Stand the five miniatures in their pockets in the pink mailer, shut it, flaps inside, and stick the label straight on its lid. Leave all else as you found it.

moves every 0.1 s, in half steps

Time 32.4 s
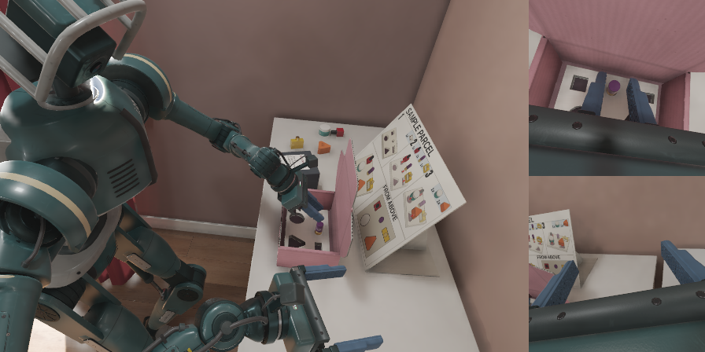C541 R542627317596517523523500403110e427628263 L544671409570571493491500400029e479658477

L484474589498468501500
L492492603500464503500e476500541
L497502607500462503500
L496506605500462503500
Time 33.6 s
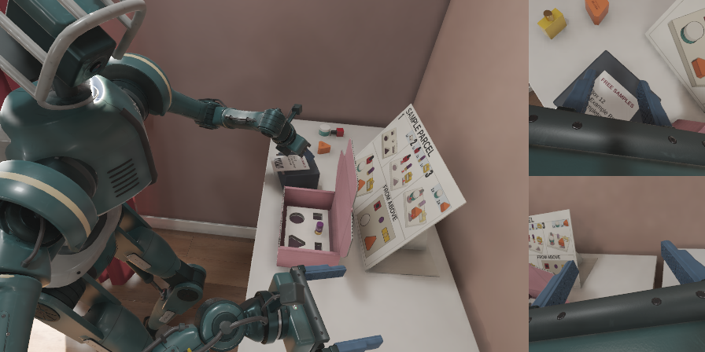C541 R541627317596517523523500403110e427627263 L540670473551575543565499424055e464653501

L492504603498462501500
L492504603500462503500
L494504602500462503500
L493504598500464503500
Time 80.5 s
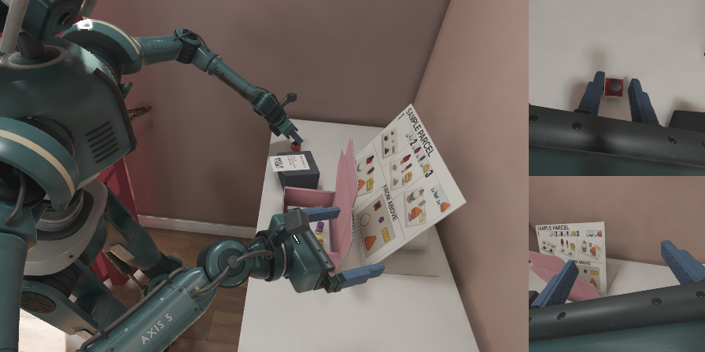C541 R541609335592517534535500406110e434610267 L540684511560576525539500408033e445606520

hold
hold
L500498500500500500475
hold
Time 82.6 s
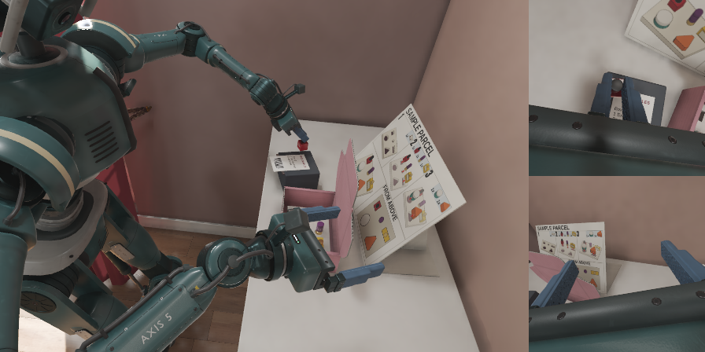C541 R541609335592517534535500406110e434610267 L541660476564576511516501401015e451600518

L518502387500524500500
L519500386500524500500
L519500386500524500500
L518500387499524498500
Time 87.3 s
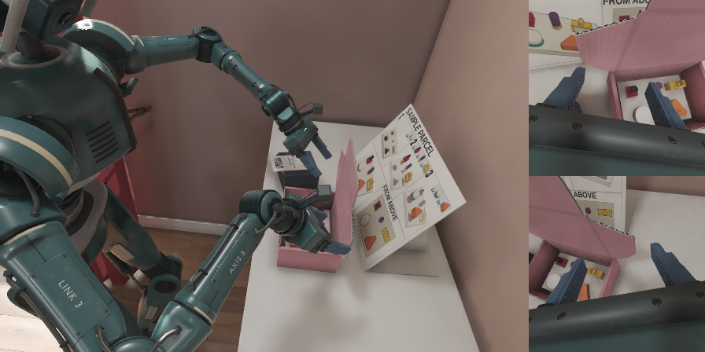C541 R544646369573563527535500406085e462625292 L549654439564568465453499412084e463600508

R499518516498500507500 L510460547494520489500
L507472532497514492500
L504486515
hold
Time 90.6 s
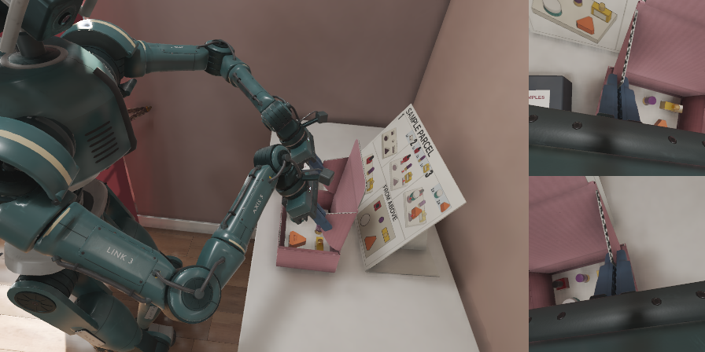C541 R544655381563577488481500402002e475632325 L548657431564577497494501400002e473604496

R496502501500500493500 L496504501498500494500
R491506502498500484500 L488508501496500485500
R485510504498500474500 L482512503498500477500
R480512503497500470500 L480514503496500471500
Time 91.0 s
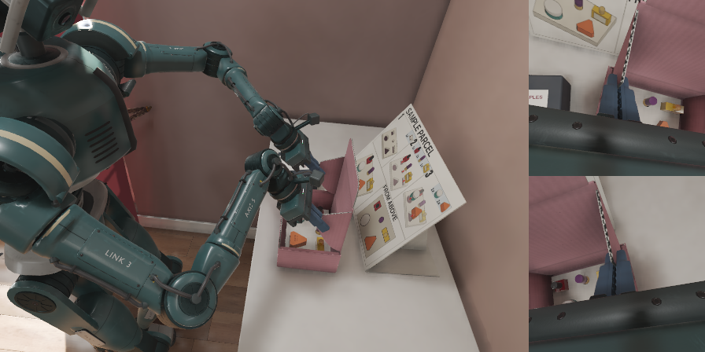C541 R542657381571569486481500402002e472635323 L546658431572569496494500400002e470607498

R480516503498500467500 L480516503496500468500
R480518503498500464500 L480518503495500466500
R480520503497500462500 L482520503495502466500
R481522502497500462500 L482522503495502466500
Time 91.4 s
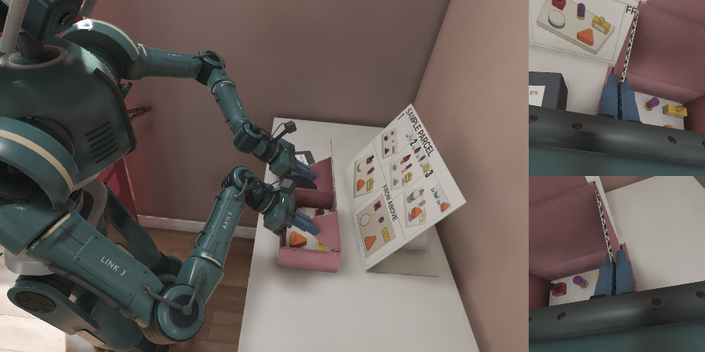C541 R538660382586549485481502402002e467640320 L542661432587549493493498400002e464616502

R482522503496500465500 L484522502495500466500
R484524502496500465500 L484524502495500466500e478542497
R485526504497500462500 L487524502494500465500
R487526502497500462500 L487524502495500464500
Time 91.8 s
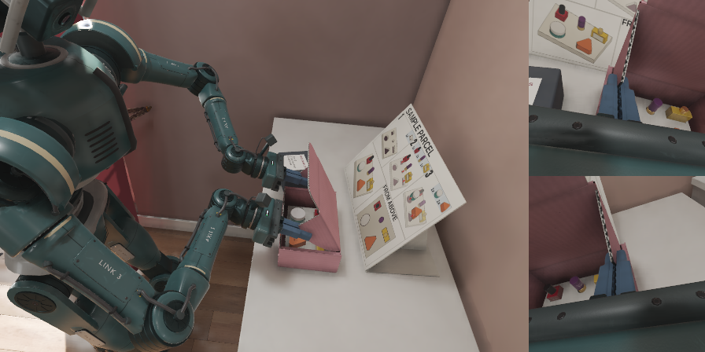C541 R535664382595528484482503402002e463645320 L539666432596528492493497400002e459626502

R490524503498500467500 L488524501496500468500
R491524502497500470500 L491522502496500471500
R493520500496500475500 L494518499495502476500
R494514499500500483500 L494512499498502484500
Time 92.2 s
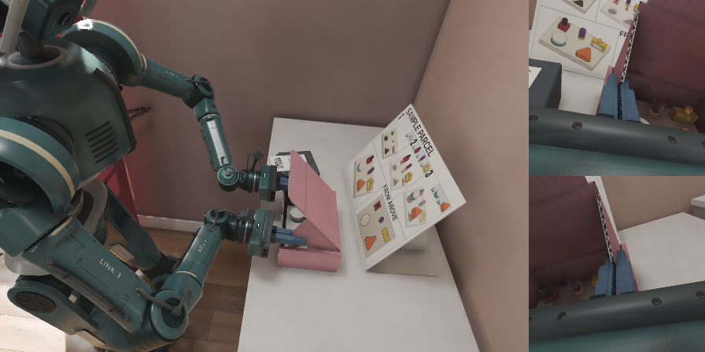C541 R533670383599502483483505402002e460649322 L537671433600502492492495400002e456634498

R497508500501500492500 L497504500497502492500
R498502501500500497500
hold
hold
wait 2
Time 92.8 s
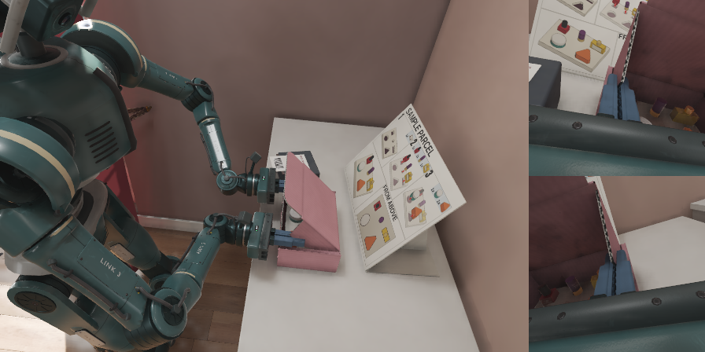C541 R533670383599499483483505402002e459649323 L537672433600499492492495400002e455635497

hold
L499498498
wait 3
R502502499500498500523
hold
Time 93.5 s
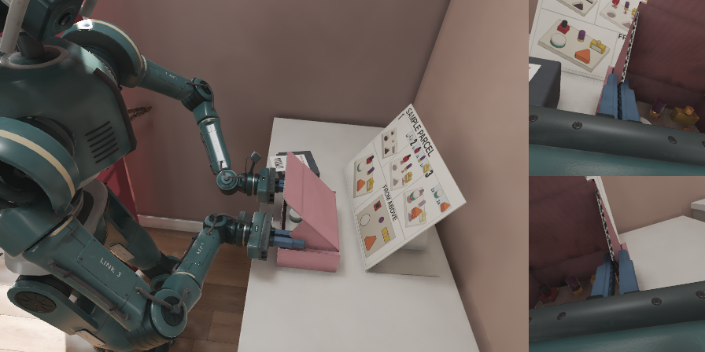C541 R533671383599499484484505401012e459649323 L536672433600499491491495401002e455635497

L500500500500500500500
L500500500
hold
hold
R487498502
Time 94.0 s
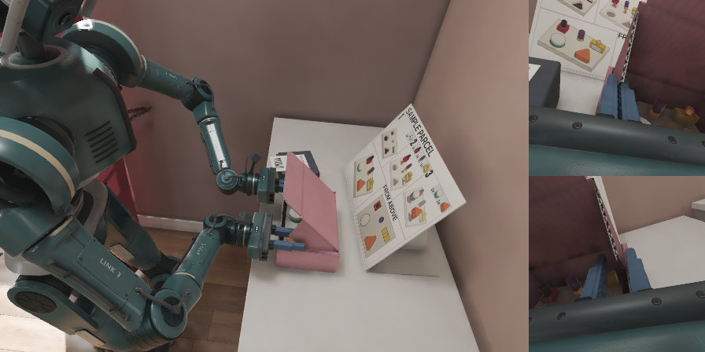C541 R533671383599499484484505401025e459649323 L537672433600500491491495400002e455635497

R464498505
R439498506500500500475
R423496498
R433492470498502507500
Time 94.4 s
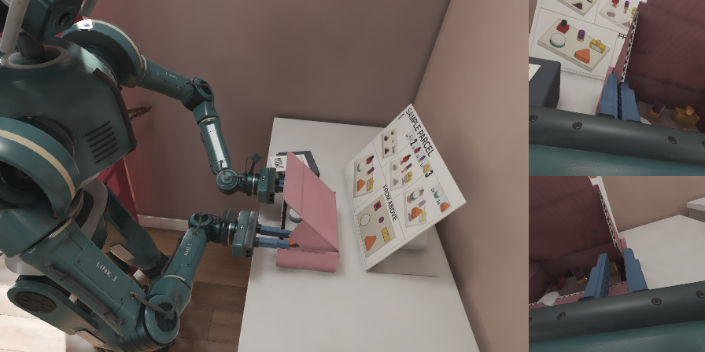C541 R524670383599499484484505401020e455652321 L537672433600500491491495400002e455635497

R462486429495504514500
R499478408495504524500
R532472419498500531500
R551466442502496536500
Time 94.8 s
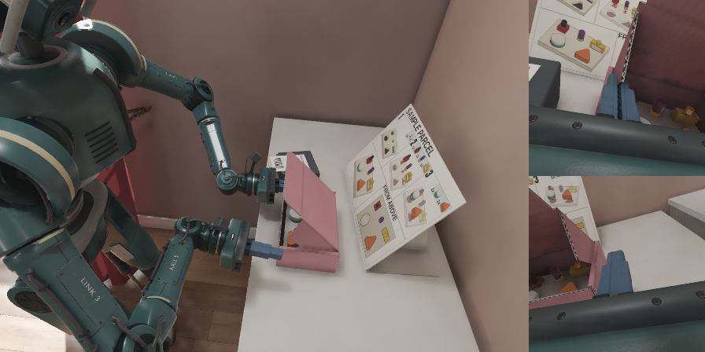C541 R519666368597515483482500402000e452646305 L537672433600499492492495400002e455635497

R558462457505496536500e526444451
R546454471505494536500e530444463
R528438487505492536500
R510424503503488538500
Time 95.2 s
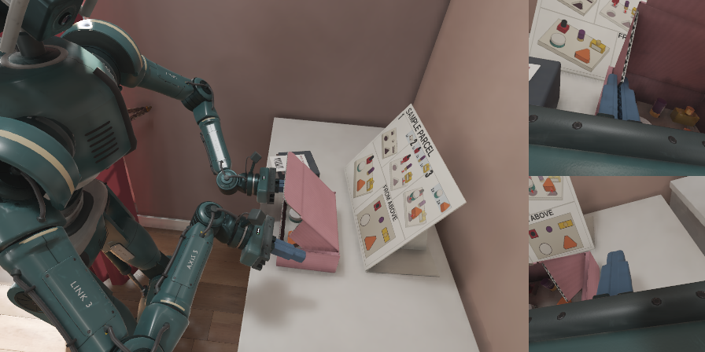C541 R528656361591540488487500401000e458635296 L537672433600500492492495400002e455635497

R495412514503486538500
R488414531502486536500
R487424552502484536500
R489448576502486529500
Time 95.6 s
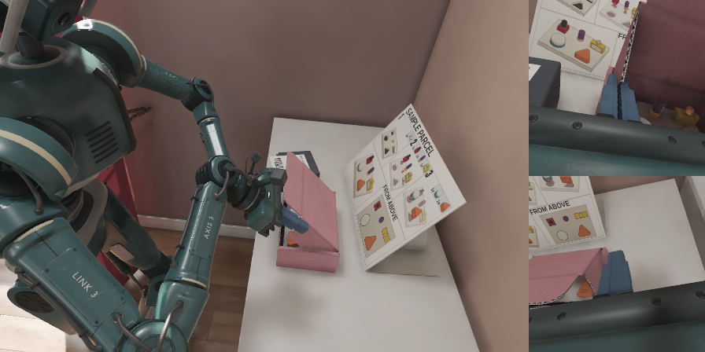C541 R527640366580560496496499400000e468625299 L536672433600499492492495400002e455635497

R495478596500488520500
R498502611500490513500
R499512616500490510500
R495516604500492507500
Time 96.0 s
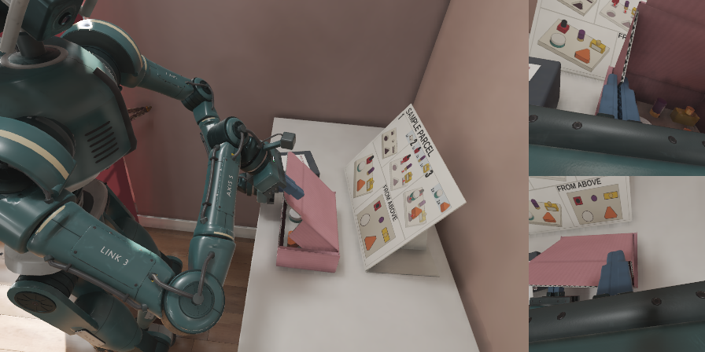C541 R526636390570572504506500400000e478623318 L537672433600500492491495400002e455635497

R488522581501494504500
R482530553500496497500
R478538524502498486500
R478540507502498476500
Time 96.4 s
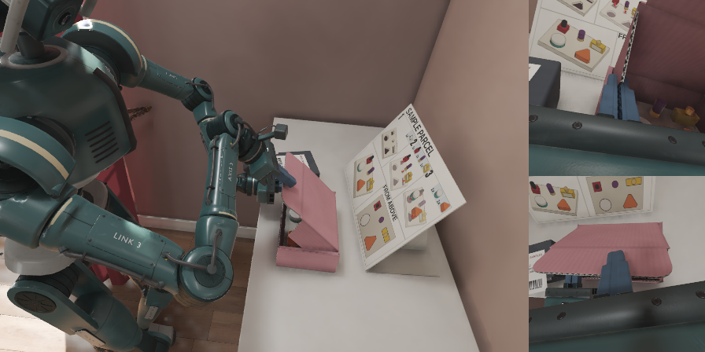C541 R523642402572570506509500400000e479626328 L536672433600499492492495400002e455635497

R478544501504498469500
R486546501504500465500
R492546499505500464500
R500544497505500464500
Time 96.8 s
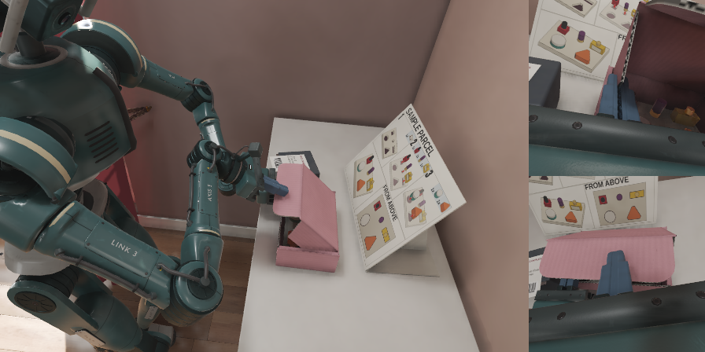C541 R521648402585552507509500400000e475632324 L536672433600498492492495400002e455635497

R509542496504500462500
R518540494502500463500
R524536495502500466500
R524530495503500470500
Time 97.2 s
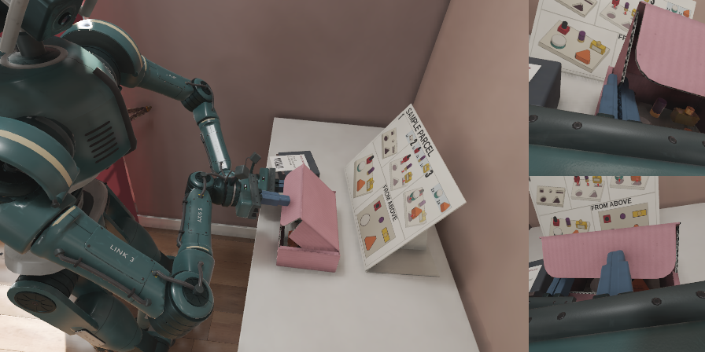C541 R524656402597523509509500400000e471637323 L536672433600498492492495400002e455635497

R521524494503500478500
R515516496502500489500
hold
R503506498500500500500
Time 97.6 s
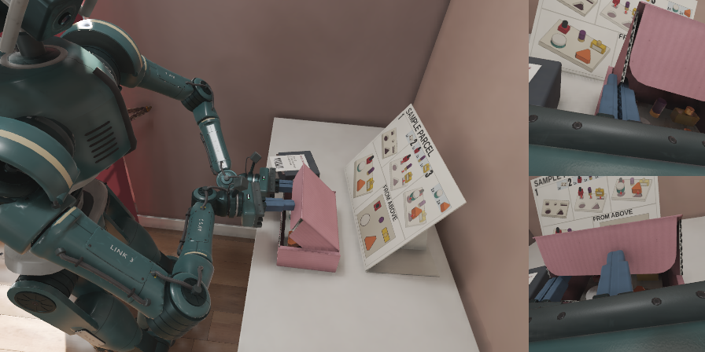C541 R527659402599511509509500400000e470638323 L537672433600499492492495400002e455635497

hold
hold
R493500498499502506500
R486492498499502508500
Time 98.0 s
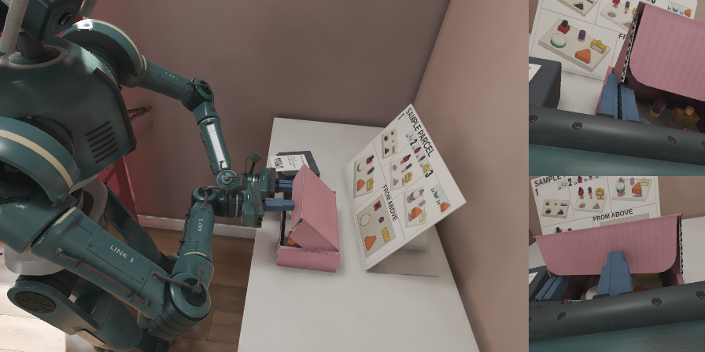C541 R526659402599512509509500400000e470639323 L537672433600499492492495400002e455635497

R483488500499500508500 L500498500499502498500
R487490500500500507500
R493494500
R499498498498502501500 L499500498499500498523
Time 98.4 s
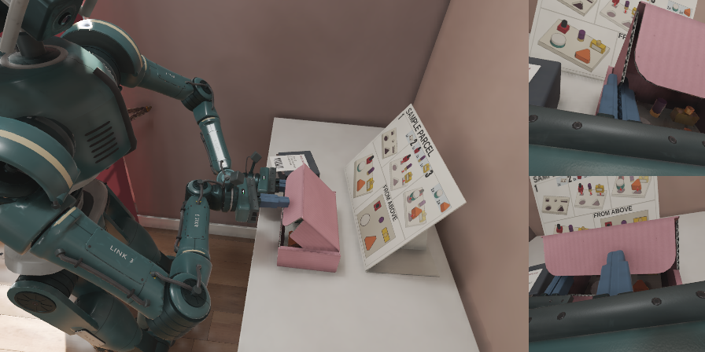C541 R523657402598517509509500400000e470638323 L537672433600500492492495400002e455635497

hold
R502502499500500500500
hold
hold
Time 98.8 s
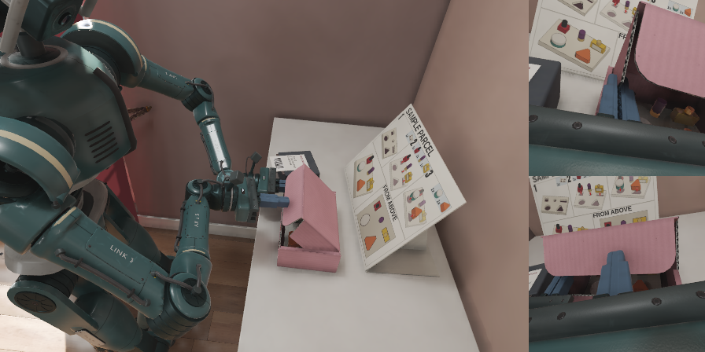C541 R523657402598517508509500400000e470638323 L537672433600500492492495400002e456635497

hold
hold
hold
L497500502
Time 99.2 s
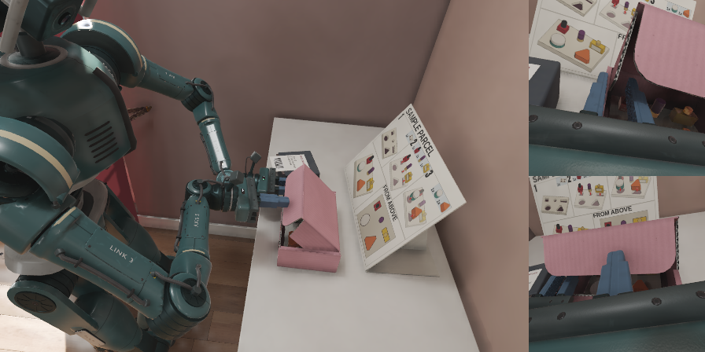C541 R523657402598517508509500400000e470638323 L536672432600499492492495400025e455635497

L477500502
L452498506500502500500
L431498514
L430494530501500502500e467486540
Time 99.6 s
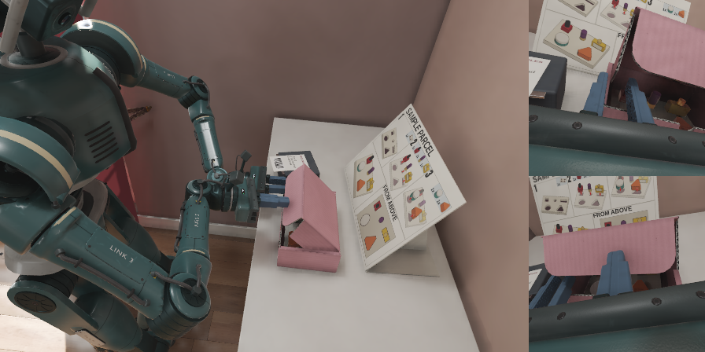C541 R523657402598517509509500400000e470638323 L528671434600499491491495401025e451635501

L459488558506498508500e471462554
L501480584509498516500
L537476582509500526500
L557470560507502532500
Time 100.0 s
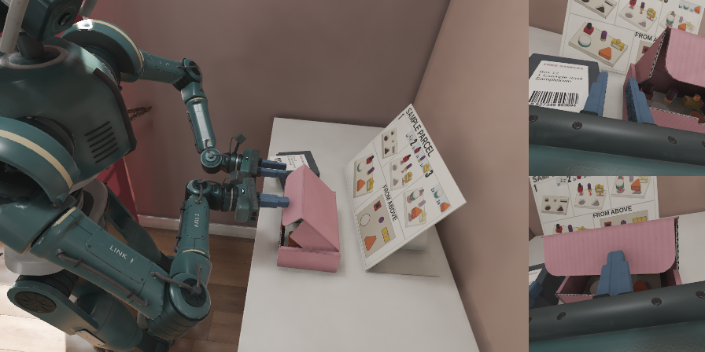C541 R523657402598517508509500400000e470638323 L525668449599511492492499400025e446624513

L566468538505502536500
L567470522503504538540
L563478508503504538540
L560484497504504539540
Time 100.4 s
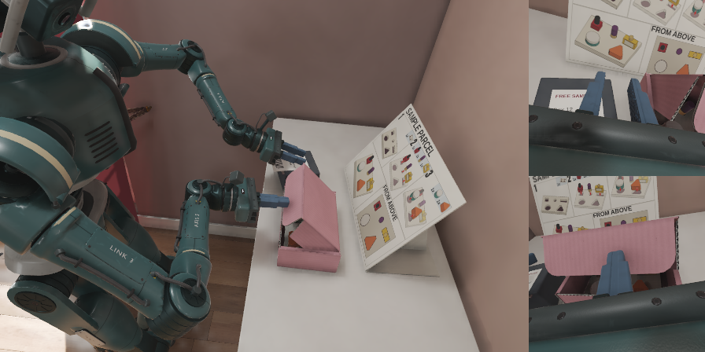C541 R523657402598517508509500400000e470638323 L539662454593537490489500401036e449612516

L556492488504504539540e556444478
L554496482504502539540
L552500479504502539540
L549500476506504541537
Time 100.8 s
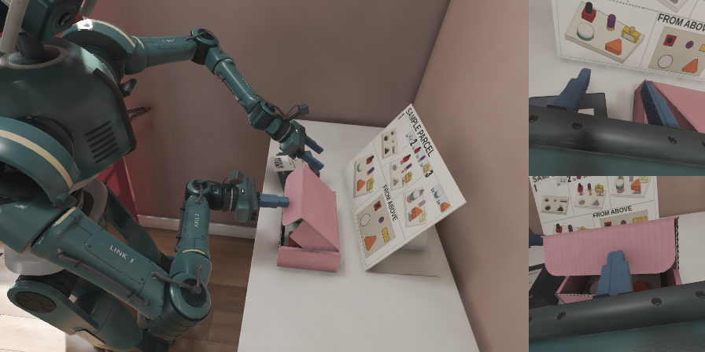C541 R523657402598517508509500400000e470638323 L551661451579561490487500401072e462601510

L546500468504502539500
L540502453504502539500
L528512431504502539500
L518518411503502538500
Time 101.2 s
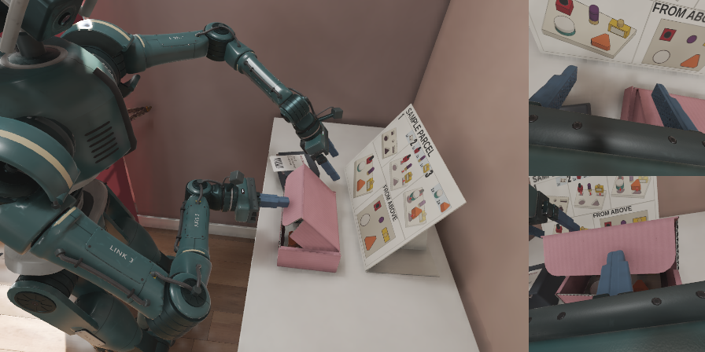C541 R523657402598517508509500400000e470638323 L560661441559581491485500401100e475593495

L510524397504500535500
L508524394505500534500
L507524395506500531500
L505520404503500528500
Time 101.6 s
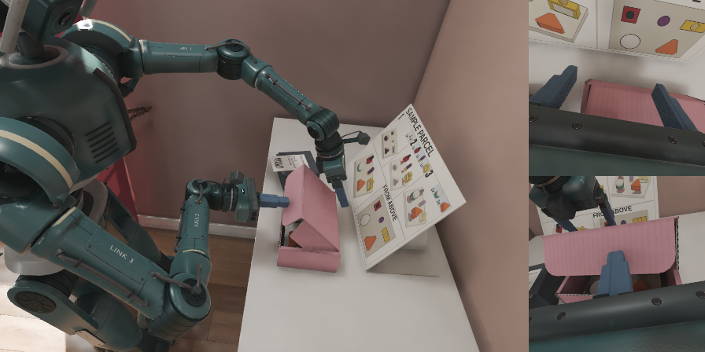C541 R523657402598517508509500400000e470638323 L562666419537593494485500401100e486596469

L502518423503500520500
L502512449502500513500
L502506476
L502502493500498503500
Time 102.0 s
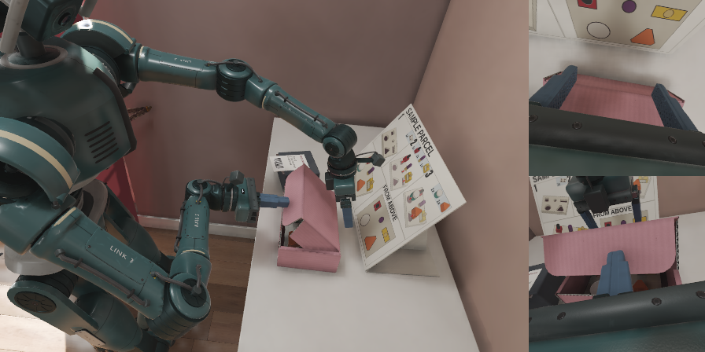C541 R523657402598517509509500400000e470638323 L562669407526596495484500401100e487600451

hold
L500500500500500500500
L501500502
L501504502
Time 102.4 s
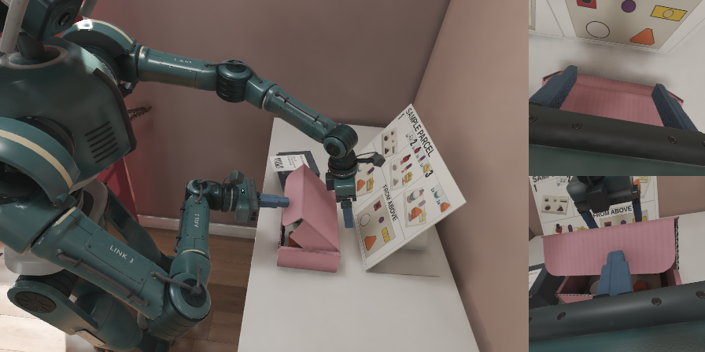C541 R523657402598517508509500400000e470638323 L562669407526596495485499401100e487600451

L502522499
L502540499
L499548498
R502502499 L496546498
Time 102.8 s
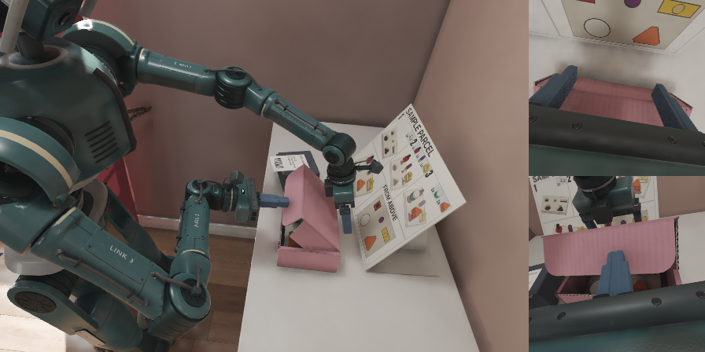C541 R523657402598517508509500400000e470638323 L562674407526596496485499401100e486604448

R508512497500502497500 L490532500
R514526495501502492500 L485516504e501496522
R512534496501502492500 L490504503
R508530497501500494500
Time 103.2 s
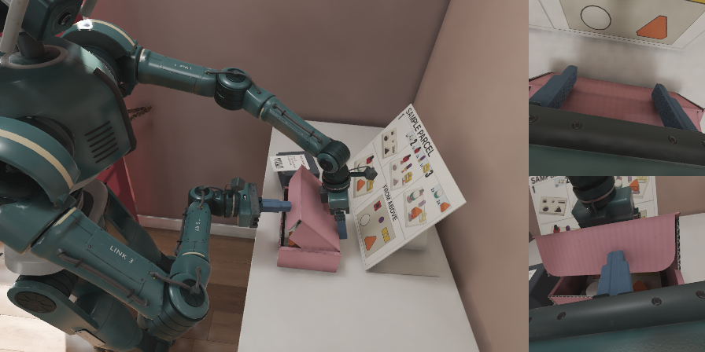C541 R525661401599512508508500400000e469640324 L560680407527596495485499401100e486605450

R506518498500500497500
hold
R502504499
R502504499
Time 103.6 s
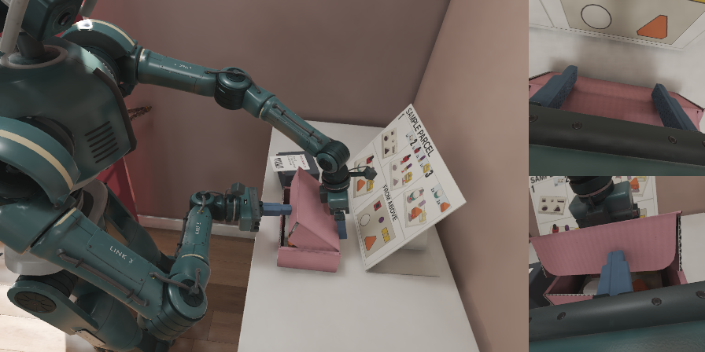C541 R525663401599511508508500400000e468641324 L560680407527596495486499401100e486605450

R502506499
R500516500
R497526500
R496532501500498500500
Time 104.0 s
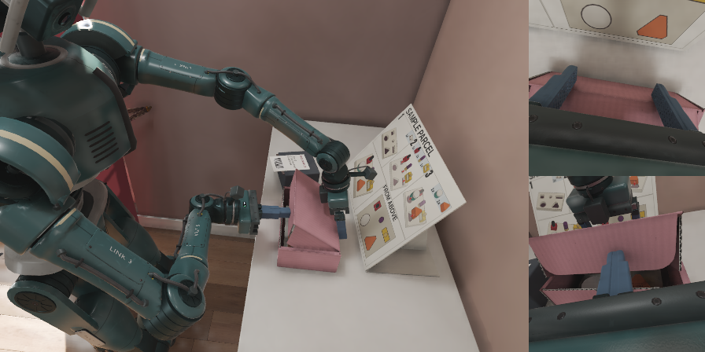C541 R525665401599511508508500400000e467642325 L560680407527596495486499401100e486605450

R496532501
R496532501
R497530500500498503500
R500520500
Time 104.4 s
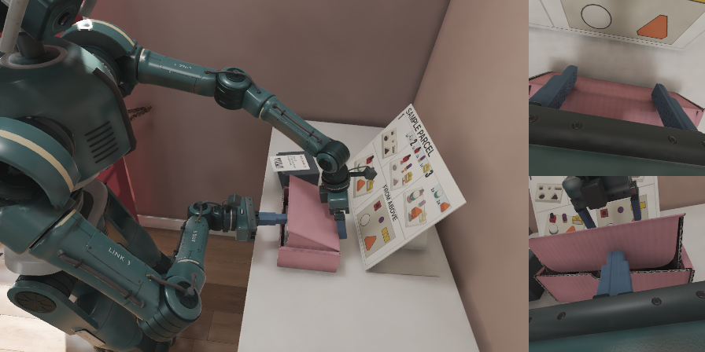C541 R523672401599511510510500400000e466644325 L560680407527596495486499401100e486605450

R500508500
R487500502
R472496503 L497500500
R465488504500500503500 L500480500
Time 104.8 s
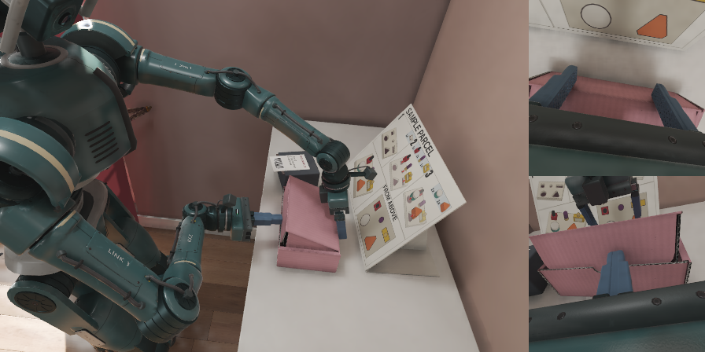C541 R519672402599511509509500400000e465645325 L560680407526596495485499401100e486605451

R466476505499500506500 L503456500500500500460
R478454504499500516500 L505436504499496498460
R494436502498500524500e523474490 L500434507495492496460
R513432500498500527500e530464493 L489452518488486491460
